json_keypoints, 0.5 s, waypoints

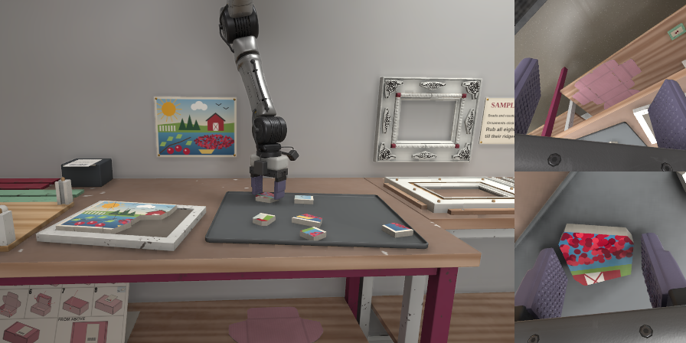R -150 -339 28, 0 0 -100, -14 99 0, 65. L 525 -64 276, 0 0 -100, 0 -100 0, 94. Base. Camera 530 309 292, -68 -70 -21, -71 70 1
{"right": {"points": [-150.6, -339.2, 148.2, -144.4, -381.1, 28.1, -156.4, -297.0, 28.2]}, "left": {"points": [525.0, -63.8, 395.6, 525.0, -120.8, 275.6, 525.0, -6.8, 275.6]}, "base": [0.0, 0.0, 0.000]}

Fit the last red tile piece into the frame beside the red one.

{"right": {"points": [-150.5, -339.1, 145.2, -145.0, -374.6, 25.1, -155.8, -303.5, 25.2]}, "left": {"points": [525.0, -63.9, 395.7, 525.0, -120.9, 275.7, 525.0, -6.9, 275.7]}, "base": [0.1, 0.0, 0.000]}
